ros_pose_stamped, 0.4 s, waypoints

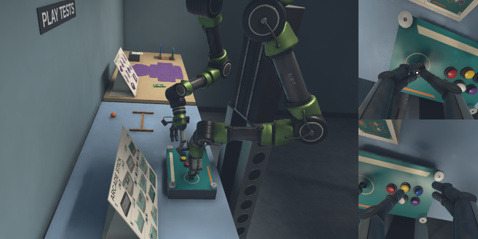R 191 -81 132, 0 0 -100, 9 -100 0, 56, tips 0 -37 146, 12 36 146, -12 36 147. L 178 91 102, 0 0 -100, 0 -100 0, 4, tips 0 12 145, 12 -9 146, -12 -9 146. Base. Camera 577 943 820, -31 -83 -46, -95 31 8
right_pose: {position: {x: 0.1907, y: -0.0814, z: 0.1322}, orientation: {x: -0.999, y: -0.043, z: 0.001, w: 0.000}}
right_gripper: {position: 0.0556}
right_thumb: {thumb_x: 0.0000, thumb_y: -0.0372, thumb_z: 0.1459}
right_index: {index_x: 0.0115, index_y: 0.0356, index_z: 0.1464}
right_middle: {middle_x: -0.0115, middle_y: 0.0355, middle_z: 0.1468}
left_pose: {position: {x: 0.1776, y: 0.0914, z: 0.1020}, orientation: {x: 1.000, y: 0.002, z: 0.001, w: 0.000}}
left_gripper: {position: 0.0036}
left_thumb: {thumb_x: 0.0000, thumb_y: 0.0116, thumb_z: 0.1447}
left_index: {index_x: 0.0115, index_y: -0.0090, index_z: 0.1462}
left_middle: {middle_x: -0.0115, middle_y: -0.0091, middle_z: 0.1461}
base: {forward: 0.0000, left: 0.0000, turn_left: 0.000}

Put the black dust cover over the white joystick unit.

right_pose: {position: {x: 0.1909, y: -0.0816, z: 0.1322}, orientation: {x: -0.999, y: -0.043, z: 0.002, w: 0.001}}
right_gripper: {position: 0.0555}
right_thumb: {thumb_x: 0.0000, thumb_y: -0.0369, thumb_z: 0.1459}
right_index: {index_x: 0.0115, index_y: 0.0354, index_z: 0.1471}
right_middle: {middle_x: -0.0115, middle_y: 0.0352, middle_z: 0.1470}
left_pose: {position: {x: 0.1777, y: 0.0916, z: 0.0803}, orientation: {x: 1.000, y: 0.002, z: 0.000, w: -0.001}}
left_gripper: {position: 0.0000}
left_thumb: {thumb_x: 0.0000, thumb_y: 0.0060, thumb_z: 0.1424}
left_index: {index_x: 0.0115, index_y: -0.0045, index_z: 0.1446}
left_middle: {middle_x: -0.0115, middle_y: -0.0028, middle_z: 0.1433}
